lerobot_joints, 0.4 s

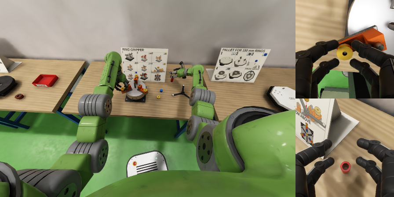R joints 30 35 37 11 68 -68 36, 754 -395 104, 71 34 -62, 42 -91 0, 40, tips 18 -28 147, 18 28 147, -18 28 146, -18 -28 147. L joints -12 33 62 1 40 -118 132, 635 76 143, 0 0 -100, -17 -99 0, 20, tips 19 18 146, 18 -18 147, -18 -17 147, -18 17 147. Torso joints 754. Base. Camera 106 -17 739, 54 -11 -83, -21 -98 0
{"right_j1.pos": 29.7, "right_j2.pos": 35.0, "right_j3.pos": 36.7, "right_j4.pos": 11.3, "right_j5.pos": 68.1, "right_j6.pos": -68.4, "right_j7.pos": 36.3, "right_grip.pos": 32, "right_thumb_x.pos": 18.1, "right_thumb_y.pos": -28.0, "right_thumb_z.pos": 146.7, "right_index_x.pos": 18.4, "right_index_y.pos": 28.0, "right_index_z.pos": 146.7, "right_middle_x.pos": -18.4, "right_middle_y.pos": 28.0, "right_middle_z.pos": 146.4, "right_ring_x.pos": -18.4, "right_ring_y.pos": -27.6, "right_ring_z.pos": 147.1, "left_j1.pos": -12.4, "left_j2.pos": 33.1, "left_j3.pos": 61.9, "left_j4.pos": 1.0, "left_j5.pos": 39.6, "left_j6.pos": -117.8, "left_j7.pos": 132.1, "left_grip.pos": 16, "left_thumb_x.pos": 18.6, "left_thumb_y.pos": 17.7, "left_thumb_z.pos": 146.4, "left_index_x.pos": 18.4, "left_index_y.pos": -18.0, "left_index_z.pos": 146.6, "left_middle_x.pos": -18.4, "left_middle_y.pos": -17.4, "left_middle_z.pos": 146.5, "left_ring_x.pos": -18.4, "left_ring_y.pos": 17.5, "left_ring_z.pos": 146.5, "t1.pos": 754.4, "forward.pos": 0.0, "left.pos": 0.0, "turn_left.pos": 0.0}

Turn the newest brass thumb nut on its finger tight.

{"right_j1.pos": 29.7, "right_j2.pos": 35.1, "right_j3.pos": 36.6, "right_j4.pos": 11.3, "right_j5.pos": 68.1, "right_j6.pos": -68.4, "right_j7.pos": 36.3, "right_grip.pos": 32, "right_thumb_x.pos": 18.1, "right_thumb_y.pos": -28.1, "right_thumb_z.pos": 146.7, "right_index_x.pos": 18.4, "right_index_y.pos": 28.1, "right_index_z.pos": 146.6, "right_middle_x.pos": -18.4, "right_middle_y.pos": 28.0, "right_middle_z.pos": 146.4, "right_ring_x.pos": -18.4, "right_ring_y.pos": -27.7, "right_ring_z.pos": 147.0, "left_j1.pos": -12.4, "left_j2.pos": 33.4, "left_j3.pos": 60.9, "left_j4.pos": 1.1, "left_j5.pos": 39.1, "left_j6.pos": -117.1, "left_j7.pos": 156.6, "left_grip.pos": 9, "left_thumb_x.pos": 18.6, "left_thumb_y.pos": 14.6, "left_thumb_z.pos": 146.4, "left_index_x.pos": 18.4, "left_index_y.pos": -14.6, "left_index_z.pos": 146.7, "left_middle_x.pos": -18.4, "left_middle_y.pos": -14.2, "left_middle_z.pos": 146.6, "left_ring_x.pos": -18.4, "left_ring_y.pos": 14.3, "left_ring_z.pos": 146.6, "t1.pos": 754.4, "forward.pos": -0.1, "left.pos": 0.0, "turn_left.pos": 0.0}
